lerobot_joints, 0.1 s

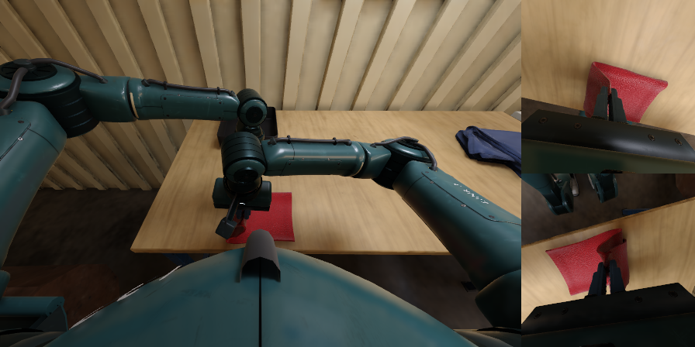R joints 73 10 -81 116 70 -99 103, 321 43 903, 10 8 -99, 2 100 8, 8. L joints 98 16 -104 92 101 -83 -108, 433 36 904, -9 7 -99, -3 -100 -7, 5. Torso joints 362. Base. Head 0 48. Camera 108 0 1288, 67 0 -74, 0 -100 0
{"right_j1.pos": 72.9, "right_j2.pos": 10.2, "right_j3.pos": -81.0, "right_j4.pos": 115.8, "right_j5.pos": 70.4, "right_j6.pos": -99.1, "right_j7.pos": 103.0, "right_grip.pos": 7, "left_j1.pos": 97.6, "left_j2.pos": 16.3, "left_j3.pos": -104.4, "left_j4.pos": 91.9, "left_j5.pos": 100.7, "left_j6.pos": -83.1, "left_j7.pos": -108.1, "left_grip.pos": 4, "t1.pos": 362.0, "forward.pos": 0.0, "left.pos": 0.0, "turn_left.pos": 0.0, "pan.pos": -0.1, "tilt.pos": 48.1}

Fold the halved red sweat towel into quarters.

{"right_j1.pos": 72.9, "right_j2.pos": 10.2, "right_j3.pos": -81.0, "right_j4.pos": 115.6, "right_j5.pos": 70.5, "right_j6.pos": -99.0, "right_j7.pos": 103.0, "right_grip.pos": 5, "left_j1.pos": 97.7, "left_j2.pos": 16.3, "left_j3.pos": -104.4, "left_j4.pos": 92.0, "left_j5.pos": 100.6, "left_j6.pos": -83.1, "left_j7.pos": -108.1, "left_grip.pos": 0, "t1.pos": 362.0, "forward.pos": 0.0, "left.pos": -22.9, "turn_left.pos": 0.1, "pan.pos": -0.1, "tilt.pos": 48.0}
